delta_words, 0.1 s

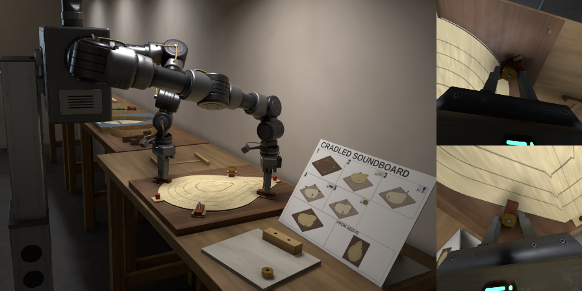R 192 532 1455, 0 100 0, 2 0 100, 38. L -192 533 1565, 0 100 0, -47 0 88, 38. Base. Camera 593, 1 26 97, 100 -4 0

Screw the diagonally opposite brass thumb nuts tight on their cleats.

R right 0 ccw 22 L right 0 ccw 22 B500500500
